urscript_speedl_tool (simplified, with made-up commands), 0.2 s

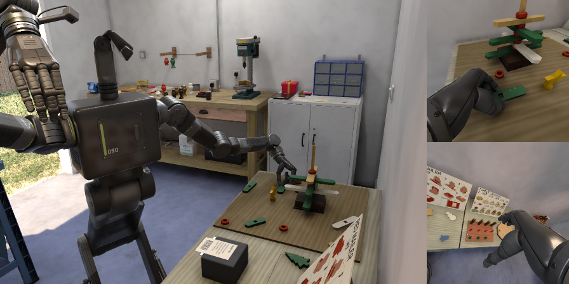R -310 136 616, 0 100 0, 60 0 -80, 96, tips 15 -12 123, 21 106 124, 4 106 125, -13 107 122, -28 104 102. L 307 715 1410, -25 83 -50, -89 0 45, 13, tips 15 -25 124, 15 -63 126, 6 -43 72, -10 -40 64, -21 -39 58. Base. Camera 739, -1 33 94, 100 4 0

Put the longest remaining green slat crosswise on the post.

right: speedl(in_tool([0.000, 0.000, 0.000, 0.00, 0.00, 0.00]), a=5)
right: rq_move(0)
right: set_thumb([0.000, 0.000, 0.000])
right: set_index([0.000, 0.000, 0.000])
right: set_middle([0.000, 0.000, 0.000])
right: set_ring([0.000, 0.000, 0.000])
right: set_little([0.000, 0.000, 0.000])
left: speedl(in_tool([0.012, 0.003, -0.021, 0.00, 0.00, 0.00]), a=5)
left: rq_move(255)
left: set_thumb([0.000, -0.013, -0.002])
left: set_index([0.004, 0.014, -0.002])
left: set_middle([0.000, -0.001, -0.007])
left: set_ring([0.000, 0.000, -0.008])
left: set_little([0.001, -0.001, -0.007])
set_base([0.000, 0.000, 0.00])
